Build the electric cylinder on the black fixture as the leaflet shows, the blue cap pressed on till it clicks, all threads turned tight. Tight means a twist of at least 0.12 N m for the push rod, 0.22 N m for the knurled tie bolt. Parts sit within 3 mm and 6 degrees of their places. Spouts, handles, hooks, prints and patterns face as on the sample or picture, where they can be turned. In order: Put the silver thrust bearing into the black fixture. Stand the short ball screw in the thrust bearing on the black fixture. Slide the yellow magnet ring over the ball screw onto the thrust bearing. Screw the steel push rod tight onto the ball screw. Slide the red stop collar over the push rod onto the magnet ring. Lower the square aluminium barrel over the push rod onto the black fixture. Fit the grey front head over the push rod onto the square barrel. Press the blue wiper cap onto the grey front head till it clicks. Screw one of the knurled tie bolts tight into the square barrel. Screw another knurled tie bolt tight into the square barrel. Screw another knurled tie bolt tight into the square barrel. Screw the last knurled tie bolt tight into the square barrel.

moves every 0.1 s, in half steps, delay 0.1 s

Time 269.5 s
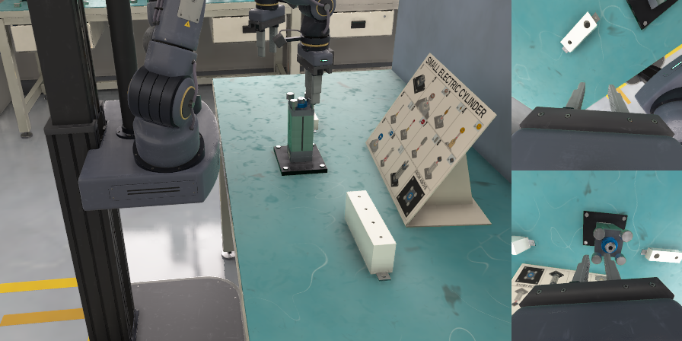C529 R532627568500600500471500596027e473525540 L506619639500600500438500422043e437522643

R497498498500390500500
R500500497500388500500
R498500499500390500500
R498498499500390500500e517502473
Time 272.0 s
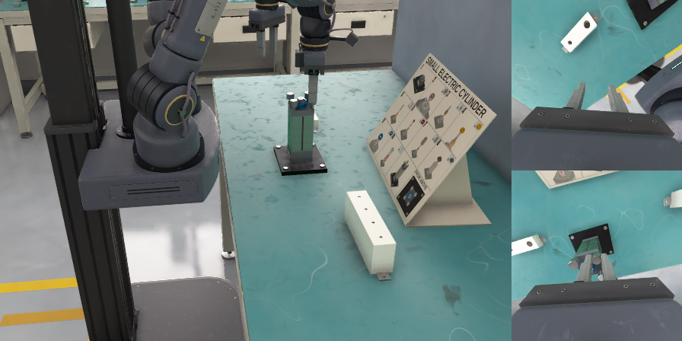C529 R532627568500600500493500400017e487526519 L506619639500600500438500422043e437522643

R498498499500612500500
R498498499500612500500
R498498499500610500500
R498498499500612500500e478496534
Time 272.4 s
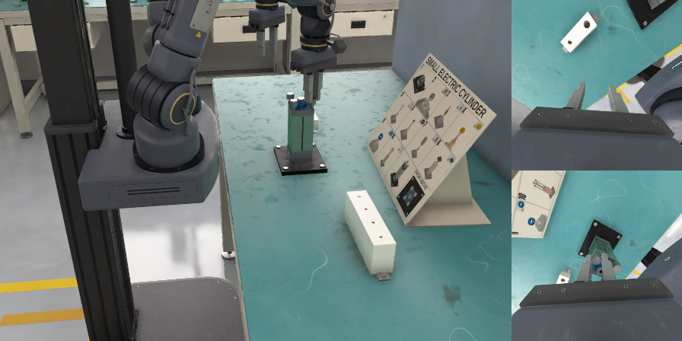C529 R532627568500600500416500446017e483525524 L506619639500600500438500422043e437522643

R498498499500612500500
R498498499500612500500
R498498499500612500500
R498498499500612500500e478502538
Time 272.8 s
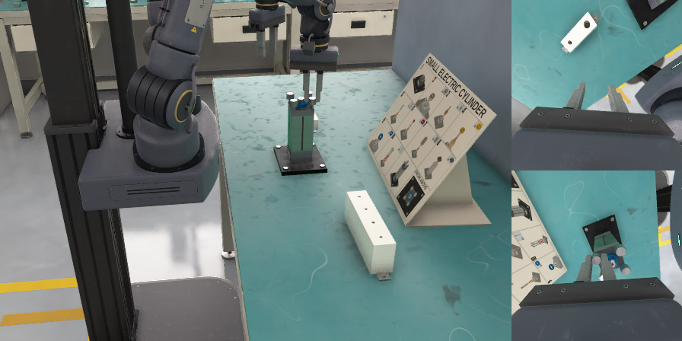C529 R532627568500600500403500526017e478524531 L506619639500600500438500422043e437522643

R498500499500612500500
R498498499500612500500
R500498497500612500500
R500498497500612500500e476510544
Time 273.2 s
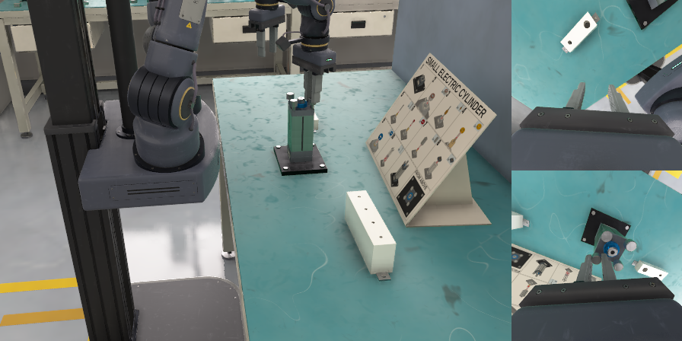C529 R532627568500600500455500589017e473525538 L506619639500600500438500422043e437522643

R500500497500610500500
R500500497500612500500
R500500497500612500500
R500500497500610500500e477520550
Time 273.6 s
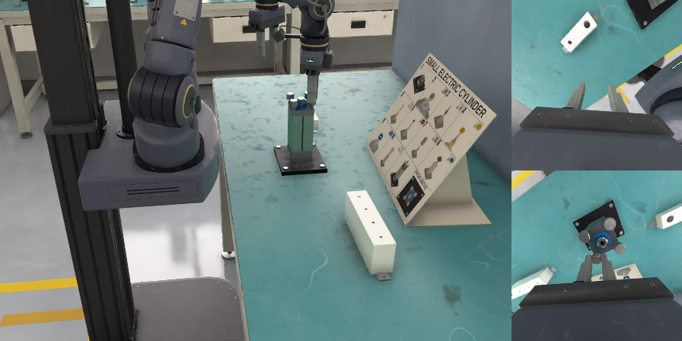C529 R532627568500600500535500594017e468527548 L506619639500600500438500422043e437522643

R498498496500614500500
R498500496500612500500
R500500497500610500500
R500500497500610500500e480532552
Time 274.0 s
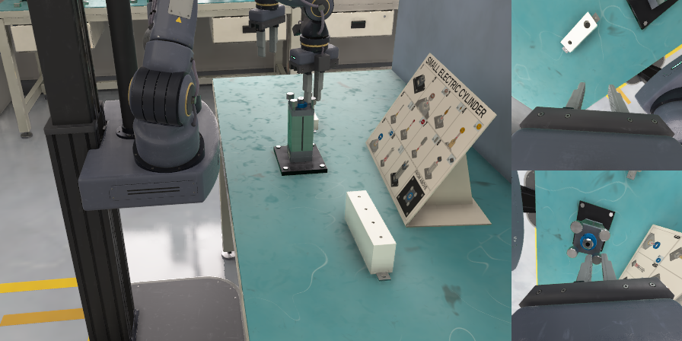C529 R532627568500600501593500536017e463531558 L506619639500600500438500422043e437522643

R500498497500602500510
R500498497500566500500
R500498497498518499500
R500498497498460499500
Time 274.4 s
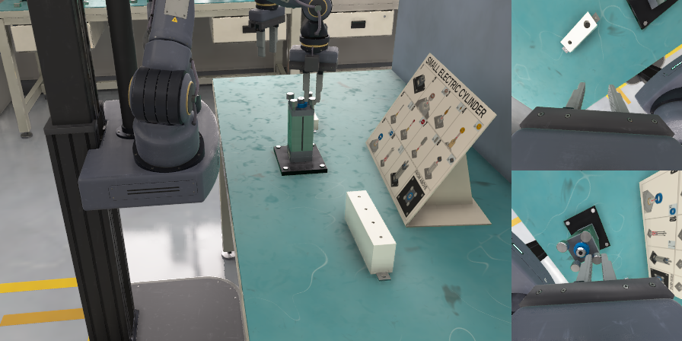C529 R532627568500600501598500479017e460537566 L506619639500600500438500422043e437522643

R497500498499412502500
R497498498500392500500
R497498498500386500500e519472452
R498498496500390500500
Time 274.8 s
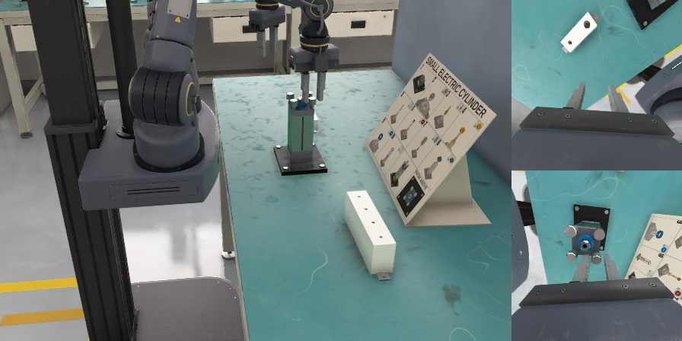C529 R532627568500600500592500540027e462532560 L506619639500600500438500422043e437522643

R500498497500390500500
R498498499500388500500e522480455
R497498498500390500500
R497500498500388500500
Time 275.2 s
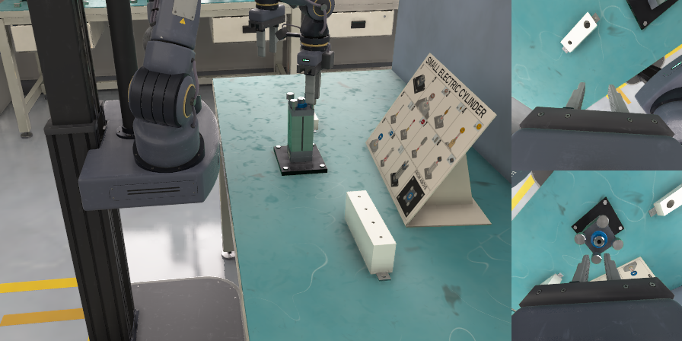C529 R532627568500600500542500591027e467528550 L506619639500600500438500422043e437522643

R498500499500388500500
R498498499500390500500e522492462
R498498499500390500500
R498498499500388500500
